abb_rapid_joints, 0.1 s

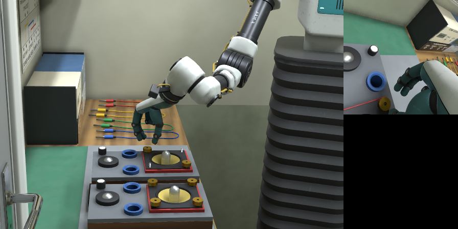R joints 30 15 68 -24 -107 100, 459 -457 153, 0 0 -100, -40 -92 0, 29, tips 15 25 124, 24 69 125, 7 68 125, -10 40 66, -22 39 59. Torso joints 452. Base. Camera 1743 -95 697, -92 -21 -34, -24 97 4
MoveAbsJ [29.5,15.0,67.8,-23.6,-107.0,99.6], vmax, fine, tool0;
g_MoveTo 28.6;
Set_thumb [14.6,24.9,124.0];
Set_index [23.5,68.6,125.1];
Set_middle [6.7,68.4,125.0];
Set_ring [-9.6,40.3,65.6];
Set_little [-21.6,39.4,59.2];
Set_torso [452.0];
Set_base [0.0,0.0,0.0];

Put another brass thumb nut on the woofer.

MoveAbsJ [21.7,16.7,78.3,-22.0,-104.7,92.7], vmax, fine, tool0;
Set_thumb [14.8,25.0,124.0];
Set_index [23.5,68.7,125.1];
Set_middle [6.6,67.5,125.0];
Set_ring [-9.6,40.2,65.0];
Set_little [-21.5,39.3,58.6];
Set_base [-0.1,0.0,0.0];
